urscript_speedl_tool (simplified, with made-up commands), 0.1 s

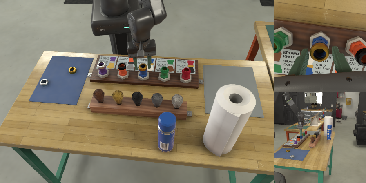R -21 713 731, 0 100 0, -100 0 -8, 45. Camera 1566, -5 77 64, 100 6 0

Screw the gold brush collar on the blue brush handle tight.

speedl(in_tool([-0.002, -0.003, -0.003, 0.00, -0.01, -2.02]), a=5)
rq_move(150)
